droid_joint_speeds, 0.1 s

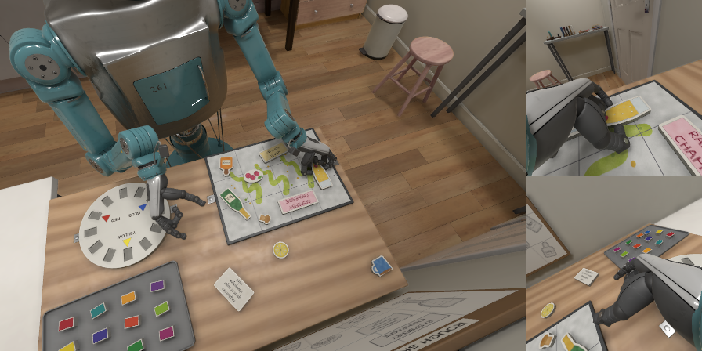R joints 20 10 -27 135 -18 -94 106, 512 -143 93, 63 50 -59, 48 -85 -20, 52, tips 15 1 125, 15 92 125, 6 44 75. L joints 31 18 -26 110 -17 -100 106, 563 262 5, 49 -13 -86, -24 -97 1, 25, tips 16 -19 107, 17 -74 108, 6 -44 66. Torso joints 230. Base. Camera 755 -98 676, -37 27 -89, 56 83 2

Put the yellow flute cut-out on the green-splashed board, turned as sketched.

[0.73, -0.47, -0.33, -0.74, -0.09, -0.65, 0.44, 0.51, -0.001, -0.063, -0.019, 0.000, 0.086, -0.010, 0.010, 0.000, 0.020, 0.04, 0.00, 0.02, 0.04, 0.02, -0.06, -0.04, 0.68, -0.002, 0.037, 0.020, -0.010, -0.049, 0.010, 0.000, 0.000, 0.014, 0.001, 0.000, 0.000, 0.00]
